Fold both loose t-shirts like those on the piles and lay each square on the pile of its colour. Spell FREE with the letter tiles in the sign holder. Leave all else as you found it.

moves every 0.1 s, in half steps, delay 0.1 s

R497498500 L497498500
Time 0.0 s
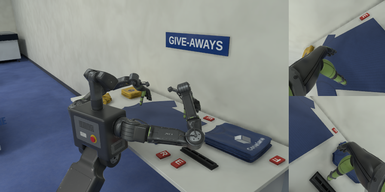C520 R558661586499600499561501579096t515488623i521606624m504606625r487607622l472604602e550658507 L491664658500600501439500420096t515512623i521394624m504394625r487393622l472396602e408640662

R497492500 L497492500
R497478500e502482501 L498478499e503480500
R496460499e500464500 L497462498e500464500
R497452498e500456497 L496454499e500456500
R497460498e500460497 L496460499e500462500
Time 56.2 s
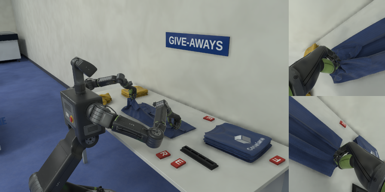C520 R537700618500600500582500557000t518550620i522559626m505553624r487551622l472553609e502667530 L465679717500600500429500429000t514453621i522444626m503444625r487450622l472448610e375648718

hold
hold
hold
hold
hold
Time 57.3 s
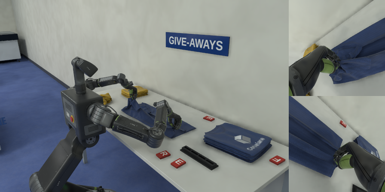C520 R538700618500600499582501557000t518550620i522559626m505553624r487551622l472553609e502668530 L466680718500600500429500430000t514453621i522444626m503444625r487451622l472448610e375648718

R505504504498500503500 L531518523499508502500
R504504501498500503500 L527518520499506502500
R504504501499498504500 L525518521499506502500
R504506501499498504500 L526518519497508500500
R503504502498500503500 L524520518
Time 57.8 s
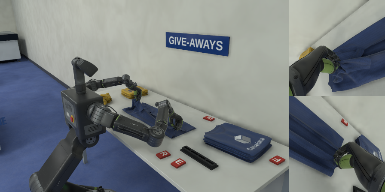C520 R539702619496600497582505557000t518550620i522559626m505553624r487551622l472553609e503668533 L475685724498600499424497435000t514453621i522444626m503444625r487451622l472448610e382650717

R503506502498500503500 L524522515500506500500
R503506502498500503500 L523524517500506500500
R502506501498500503500 L522524514499504502500
R502504501498500503500 L519524514499504502500
R504506501498500503500 L521526513499504502500
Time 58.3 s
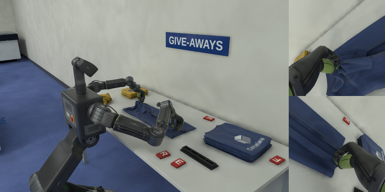C520 R540704620492600495582509557000t518550620i522559626m505553624r487551622l472553609e503668535 L481692729496600497421495439000t514453621i522444626m503444625r487451622l472448610e387652715

R504506501498500503500 L519528514499504502500
R502506501498500503500 L519528511500506500500
R502506501498500503500 L516526512500504500500
L508516506500502500500
hold
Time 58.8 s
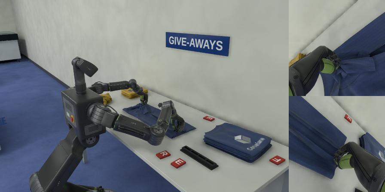C520 R542707620489599492581513557000t518550620i522559626m505553624r487551622l472553609e504668537 L487700733494600496418493443000t514453621i522444626m503444625r487451622l472448610e393655713

hold
L498496499
hold
R498498499 L497496498
R495492496 L488482493
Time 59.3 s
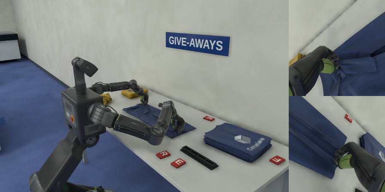C520 R542707620489599492581514557000t518550620i522559626m505553624r487551622l472553609e504668538 L487701733494600496418493443000t514453621i522444626m503444625r487451622l472448610e394655713

R490484493 L479470487501498498500
R488480493501500498500 L475464484
R488484493 L473466483501498498500
R489486492501500498500 L472468484
R487486491 L473472483
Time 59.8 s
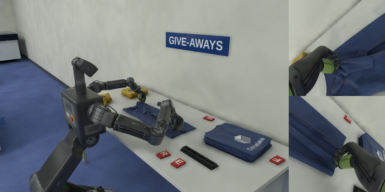C520 R539704619490599493581513557000t518550620i522559626m505553624r487551622l472553609e504667536 L482693729496600497419495442000t514453621i522444626m503444625r487451622l472448610e388653715

R485488489501500498500 L473474483501498498500
R485492489 L473476483
R484494491501500498500 L471480481501498498500
R484494491 L471486481
R482496487501500498500 L470490480501500498500
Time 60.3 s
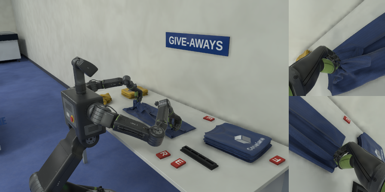C520 R536702617491599494582511557000t518550620i522559626m505553624r487551622l472553609e503666532 L475688725497600498420497440000t514453621i522444626m503444625r487451622l472448610e381651717

R479498485 L467490478
R476500482501500498500 L462492474501500498500
R474500481501500498500 L463492473
R475500484501500498500 L463494476501500498500
R477502483501500498500 L467496478
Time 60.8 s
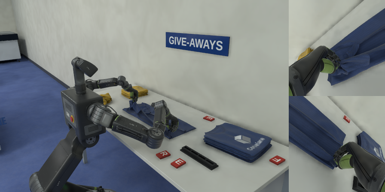C520 R530702612493600495582509557000t518550620i522559626m505553624r487551622l472553609e502666527 L466686719499600499420499440000t514453621i522444626m503444625r487451622l472448610e373650718

R482502487501500498500 L475496484
R489502492 L484496488501500498500
R495504496 L495504496500502500500
R500508500498500503500 L508512503498502503500
R505512504496500505500 L516522509496502505500
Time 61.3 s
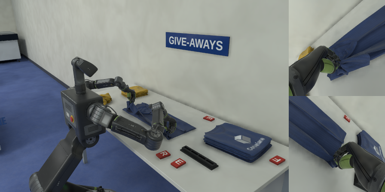C520 R527703610493600495582508557000t518550620i522559626m505553624r487551622l472553609e500667523 L462687716499600500420499441000t514453621i522444626m503444625r487451622l472448610e368650718

R506512505496500505500 L519528514496504505500
R508512506496500505500 L521530515498504503500
R508508506496500505500 L524528515498504503500
R508506506 L524526515
R508504506499500502500 L522524514499500502500
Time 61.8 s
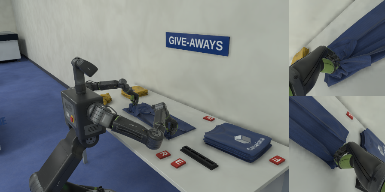C520 R529706612489599492581514556000t518550620i522559626m505553624r487551622l472553609e501668527 L468694720495600497418494443000t514453621i522444626m503444625r487451622l472448610e373653717

R508504506 L521522515499500502500
R510504507500500503500 L523520517499500502500
R511504508 L524520515499500502500
R514502508499500502500 L525518516498500503500
R514500508 L527518517
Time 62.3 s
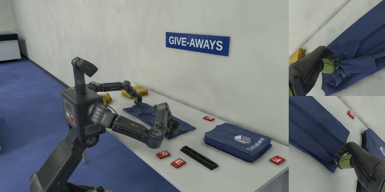C520 R532708614487599491581516556000t518550620i522559626m505553624r487551622l472553609e502668530 L474701724493600495418491443000t514453621i522444626m503444625r487451622l472448610e380655716

R513500509499500502500 L524516518499500502500
L513510509
R502498501
hold
hold
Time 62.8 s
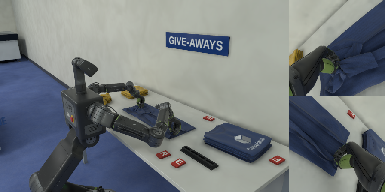C520 R535709616486598490581517556000t518550620i522559626m505553624r487551622l472553609e503668533 L478704727491599494418489444000t514453621i522444626m503444625r487451622l472448610e386656715

hold
hold
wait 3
R497488498501500498500 L494474495501498498500
R495480496502500497500 L487450491502498497500
R494476495502500497500 L481440489504498495500
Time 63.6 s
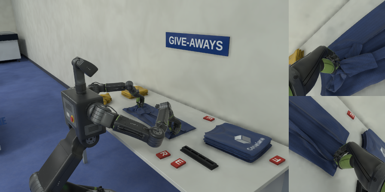C520 R535707616486599491581516556000t518550620i522559626m505553624r487551622l472553609e503668532 L478701727492600494419491443000t514453621i522444626m503444625r487451622l472448610e385656715

R494478495502498497500 L479444485502498497500
R494480495502500497500 L476448485502498497500
R491482496504500495500 L477452483502498497500
R490482493 L473456483502498497500
R489482492502500497500 L473458480502498497500
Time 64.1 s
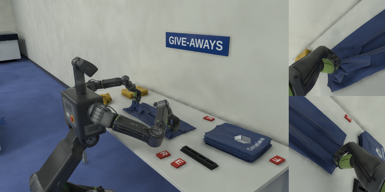C520 R533702615490599493581512557000t518550620i522559626m505553624r487551622l472553609e503666530 L472687723496600497419495441000t514453621i522444626m503444625r487451622l472448610e379651717

R487480491504500495500 L468458479502496497500
R484482488504500495500 L465460477
R481482486504500495500 L462462474501498498500
R479484485504500495500 L460464473502498497500
R476486485504500495500 L459472472502496497500
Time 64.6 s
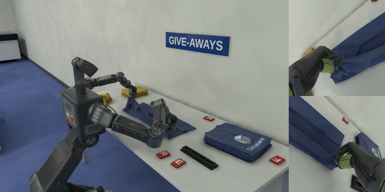C520 R529698612494600496582507557000t518550620i522559626m505553624r487551622l472553609e502665526 L463677717499600499421499439000t514453621i522444626m503444625r487451622l472448610e372647718

R476490482504500495500 L457484471
R476498482504500495500 L457498471
R474506481502500497500 L457510471
R473512483502500497500 L461522472
R476514485502500497500 L466528475
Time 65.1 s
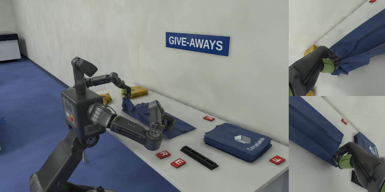C520 R523698607498600499582502557000t518550620i522559626m505553624r487551622l472553609e500664519 L452676709500600500422500437000t514453621i522444626m503444625r487451622l472448610e363646718

R482516487 L471530481
R485516489 L476532485
R489516492 L484532488
R492514494 L489532492
R495508496 L494520495
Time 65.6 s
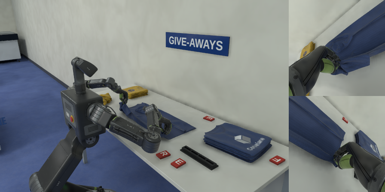C520 R519702605499600500582501557000t518550620i522559626m505553624r487551622l472553609e497665514 L446685705500600500422500438000t514453621i522444626m503444625r487451622l472448610e356648717

R497502498
hold
hold
hold
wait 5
R506494505 L510490507
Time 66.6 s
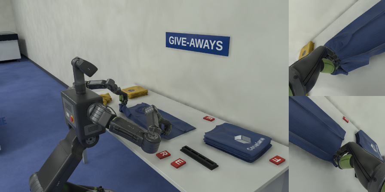C520 R519703605499600500582501557000t518550620i522559626m505553624r487551622l472553609e497665514 L446687705500600500422500438000t514453621i522444626m503444625r487451622l472448610e355649717

R515490511499500502500e506508519 L521482515
R519490511498500503500 L529480519499502502500
R516492512498500503500 L529484519
R517492510498500503500 L527490517
R515494511498500503500 L526492519500502500500
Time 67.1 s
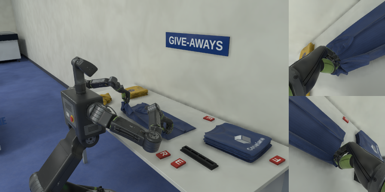C520 R522702607497600499582503557000t518550620i522559626m505553624r487551622l472553609e498666518 L452684709499600499421498438000t514453621i522444626m503444625r487451622l472448610e361648718

R515496511498500503500 L527498520
R515500511498500503500 L529502519499502502500
R516502509498500503500 L529508519499504504500
R516502509498500503500 L529510519498504503500
R513504509498500503500 L529514519499504502500
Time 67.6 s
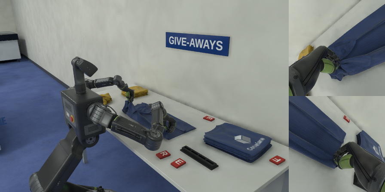C520 R527702610494600496582508557000t518550620i522559626m505553624r487551622l472553609e500666523 L459684714497600498420496440000t514453621i522444626m503444625r487451622l472448610e368649718

R511504508498500503500 L527516520499504502500
R512504507498500503500 L526516519499504502500
R511506508498500503500 L524516518499502502500
R511506508498500503500 L524518515499502502500
R510506507 L522520514499500502500
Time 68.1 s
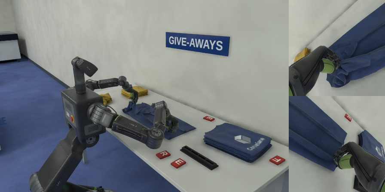C520 R530704613490599493582512557000t518550620i522559626m505553624r487551622l472553609e502667527 L467689720494600496418493443000t514453621i522444626m503444625r487451622l472448610e374651718

R510506507499500502500 L521522513
R510506507498500503500 L519524514500500500500
R509506504 L519526514499500502500
R508508506499500502500 L518530513
R506510505499500502500 L517530510499500502500
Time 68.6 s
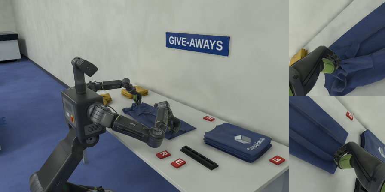C520 R533706615487599491581515556000t518550620i522559626m505553624r487551622l472553609e502668531 L473696724493600495418491443000t514453621i522444626m503444625r487451622l472448610e380653716

R506508505499500502500 L516528509
R503504502499500502500 L509518504
R500498500
hold
hold
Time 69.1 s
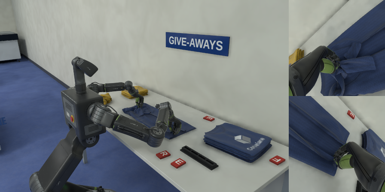C520 R535708616486598490581517556000t518550620i522559626m505553624r487551622l472553609e503668533 L476702726492599494418490443000t514453621i522444626m503444625r487451622l472448610e384656715

hold
hold
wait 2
R500500500 L506506505
R502504501 L514514508
R503504502 L517516507
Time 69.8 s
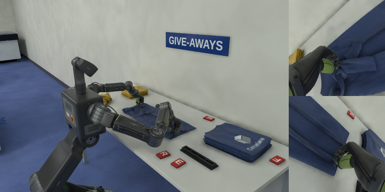C520 R535708616486599490581517556000t518550620i522559626m505553624r487551622l472553609e503668533 L477703727492599494418490443000t514453621i522444626m503444625r487451622l472448610e384656715

R505502504t504530480 L515510506500500500500t507466478
R505498504t502521488i497478491m499493497r500501500l500501500 L512504507t505475486i498520491m502509496r500498500l500499500
R503498502t499501499i498490496m499501499r500506500l500506500 L509500504t502495498i498507497m501502499r500493500l500494500
R503498502t498486504i501499499m500505501r500509500l500507500 L506498505t502511503i501499499m501497500r500492500l502495499
R506498502t499482504i503501499m501508501r500509500l500507500 L508500503t504515503i503497499m501496499r500491500l500492500
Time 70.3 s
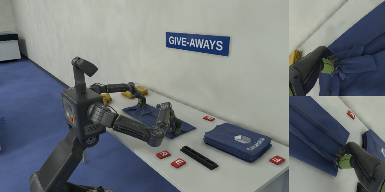C520 R536709617486598490581517556000t517549620i519560626m504554624r487554622l472556609e503668534 L481706729491599494418490443000t512454621i519442626m503442626r487446622l472445610e388657714

R505498504t498480504i502502499m500509502r500506500l500507500 L508498503t503516503i502495500m501495499r500493500l500493500
R505498504t499489501i501505500r500505500l500507500 L506498502i501494500m500495500r500494500l499492500
R505498504t500496500i500504500r500504500 L503498502t500504500i500496500m500496500r500495500l500494500
R506496505t500497500i499505500m500504500r500505500l500505500 L503498502t500503500i500495501m500495501r500495500l500494500
R506496505t500498500 L505498504i500496501
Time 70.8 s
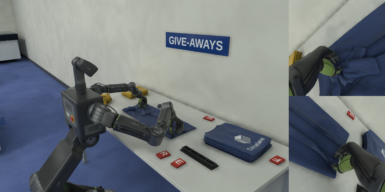C520 R538709618486598490581517556020t515529624i521564625m504564626r487564622l472566609e503668536 L483706730492599494418490443020t515471624i521436625m504436625r487436622l472434609e390657713

R506498505t500496500i500505500m500505499r500505500l500505500 L506498502t500504500i500495500m500496500r500495500l500495500
R508498506i500503500m500503500 L506498502
R510496507t500495500i500504500m500504500r500505500l500505500 L508498503t500504500i500496500m500496500r500496500l500496500
R511496508m500503500r500503500 L509498504t500504500i500497500r500497500l500497500
R513496509t500495500i500505500m500505500r500504500l500504500 L512498507t500505500i500496500m500495500r500495500l500495500
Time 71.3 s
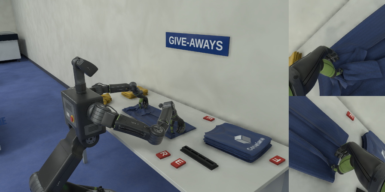C520 R541709620486598490581517556032t515523624i521570625m504570625r487572622l472573609e504668538 L485706731492599494418490443032t515476624i521430625m504430625r487429622l472427609e393657713

R521496515502500497500l500503500 L520498510501500498500i500497500
R530496520505500494500t500495500i500505500m500505500r500504500l500504500 L527496515502500497500t500505500i500495500m500495500r500496500l500496500
R532494521506500492500m500503500r500503500l500503500 L529494514504500495500r500497500l500497500
R527490517506498492500t500497500m500503500r500503500l500503500 L527492510504502495500t500503500i500497500m500497500r500497500l500497500
R513484509506494492500i500501500m500501500 L519486504504506495500
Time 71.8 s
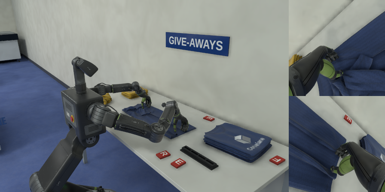C520 R549708625490599493581512557045t515517624i521577625m504577625r487577622l472579609e504667543 L492706734494600496418492443045t515483624i521423625m504423625r487423622l472421609e399656710

R500476500506488492500t500498500i500502500m500501500r500502500l500502500 L510476500504512495500t500502500i500499500
R495462494506484492500i500501500m500501500 L505462494505514494500i500499500m500499500r500499500l500499500
R493448492506484492500t500498500i500502500m500502500r500502500l500502500 L503448492503516492500t500502500i500498500m500498500r500498500l500498500
R491436488508486493500 L505436494502516494500
R488436486508486493500e503486480 L504434495504514495500
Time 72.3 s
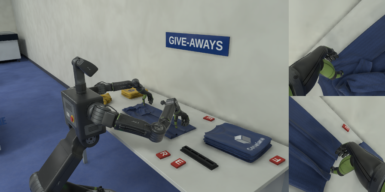C520 R549699625497600498575503567049t515515624i521579625m504579625r487579622l472582609e505665540 L495696734498600499412498453049t515485624i521421625m504421625r487420622l472418609e399654710

R492458491504490495500 L501456496502508497500
R495484496
hold
hold
hold
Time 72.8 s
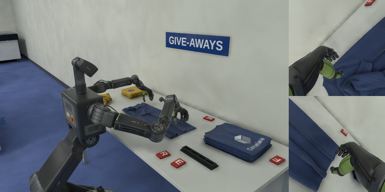C520 R548692624500600500571500571050t515514624i521579625m504580625r487580622l472582609e505663537 L496689734500600500409500458050t515486624i521421625m504420625r487420622l472418609e399651711

hold
hold
L497498498
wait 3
L471500489500496500500t500499500i500501500m500501500r500501500l500501500
L445504480500492500500r500502500l500502500
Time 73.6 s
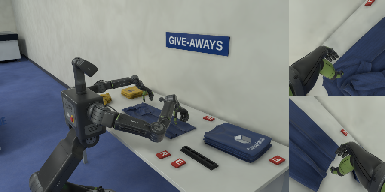C520 R548692624500600500571500571050t515514624i521579625m504580625r487580622l472582609e505663537 L495690733500600500410500457050t515485624i521421625m504420625r487420622l472418609e399651711

L435508480500490500500t500494500i500503500m500502500
L441510482500490500500t500499500i500501500m500501500r500502500l500502500
L450510483500488500500t500494500i500503500m500502500
L457512481499490502500t500501500i500501500m500501500
L461514482499492502500
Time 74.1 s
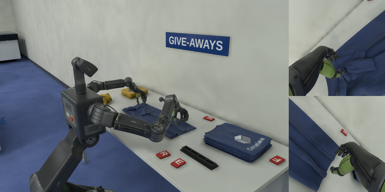C520 R548692624500600500571500571050t515514624i521579625m504580625r487580622l472582609e505663537 L481692728501600501414501449043t515481625i521424625m504423625r487422622l472421609e384653716

L465514484500494500500i500499500
L468516486500496500500
L471518489499496502500
L478518489499496502500
L484520491500496500500
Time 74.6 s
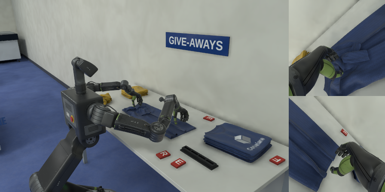C520 R548692624500600500571500571050t515514624i521579625m504580625r487580622l472582609e505663537 L472697724500600500417500444045t515483624i521423625m504423625r487423622l472421609e376654717

L491518496
L497518498
L498520499
L498520499
L498520499
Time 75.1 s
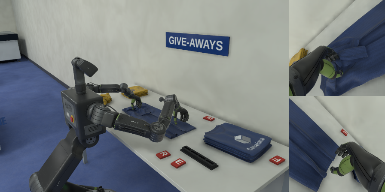C520 R548692624500600500571500571050t515514624i521579625m504580625r487580622l472582609e505663537 L471703724500600500418500443045t515483624i521423625m504423625r487423622l472421609e374657717

L500520497
L500512497
hold
hold
L500498500t500499500i500501500r500505500l500505500
Lt501489498i500506499m500503499r500506500l500506500
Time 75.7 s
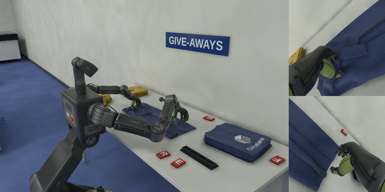C520 R548692624500600500571500571050t515514624i521579625m504580625r487580622l472582609e505663537 L471707723500600500418500443045t515483624i521423625m504423625r487423622l472421609e374658716

L502498501t502474494i499513498m500507499
Lt504462486i499520495m500511497r500503500l500503500
L500498500t504465484i499521494m500513497r500504500l500504500
L500498500t502482492m500510498r500507500l500507500
Lt501493498i500510498r500507500l500507500
